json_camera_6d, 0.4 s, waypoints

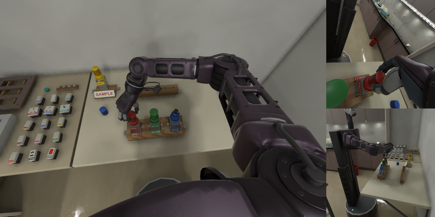R -125 28 563, 0 54 84, -65 64 -41, 30, tips 14 16 105, 20 58 106, 4 60 105, -9 36 47, -18 35 43. Base. Head -19 58. Camera 656, 0 -54 -84
{"arm": {"position": [-0.125, 0.028, 0.563], "rotation": [0.758, 0.550, -0.350, -0.652, 0.640, -0.407], "gripper": 0.030, "thumb": [0.014, 0.016, 0.105], "index": [0.020, 0.058, 0.106], "middle": [0.004, 0.060, 0.105], "ring": [-0.009, 0.036, 0.047], "little": [-0.018, 0.035, 0.043]}, "base": [0.000, 0.000, 0.000], "head": [-0.325, 1.004]}

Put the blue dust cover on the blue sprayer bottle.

{"arm": {"position": [-0.125, 0.028, 0.565], "rotation": [0.755, 0.554, -0.352, -0.656, 0.636, -0.406], "gripper": 0.045, "thumb": [0.012, 0.010, 0.105], "index": [0.020, 0.068, 0.106], "middle": [0.005, 0.067, 0.105], "ring": [-0.008, 0.034, 0.051], "little": [-0.018, 0.033, 0.047]}, "base": [0.000, 0.000, 0.000], "head": [-0.323, 1.005]}
